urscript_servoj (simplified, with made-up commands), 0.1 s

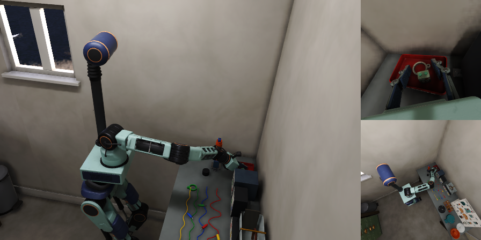R joints 17 86 59 80 -146 36 -90, 783 235 26, 76 23 -61, 30 -95 0, 66. Torso joints 383. Base. Camera 473 -1111 1186, -8 85 -52, 99 12 4
servoj([0.2978, 1.5095, 1.0342, 1.3922, -2.5481, 0.6221, -1.5782])
rq_move(132)
set_torso([0.383])
set_base([0.000, 0.000, 0.0000])

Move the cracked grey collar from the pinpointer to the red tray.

servoj([0.2972, 1.5086, 1.0341, 1.3922, -2.5475, 0.6230, -1.5786])
rq_move(133)
